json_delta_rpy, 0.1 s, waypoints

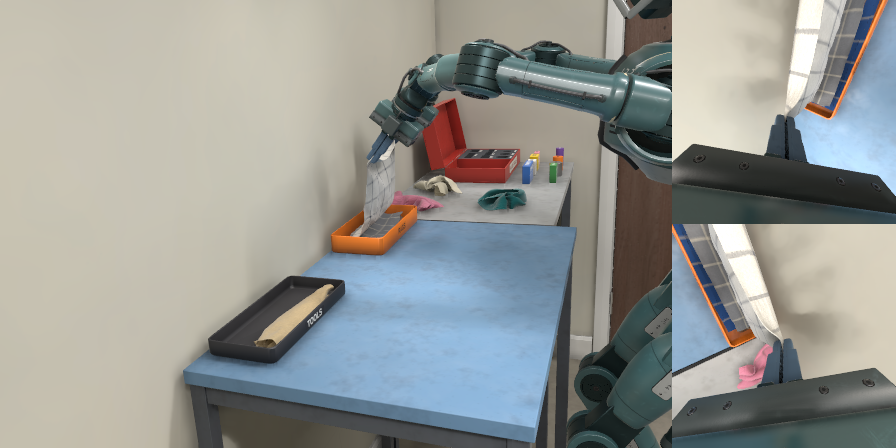R 666 -197 238, 60 -1 -80, 80 1 60, 2. L 645 21 231, 61 0 -79, -79 0 -61, 2. Base. Camera 124 1398 499, 40 -87 -28, -92 -40 -7

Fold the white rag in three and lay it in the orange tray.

{"right": {"position": {"x": -9.1, "y": 0.3, "z": -15.3}, "rotation": {"roll": 0.3, "pitch": -1.7, "yaw": 0.1}, "grip": 0.00}, "left": {"position": {"x": -8.2, "y": 0.4, "z": -10.5}, "rotation": {"roll": 0.1, "pitch": -0.6, "yaw": 0.1}, "grip": 0.00}, "base": {"forward": -0.1, "left": -0.3, "turn_left": 0.0}}
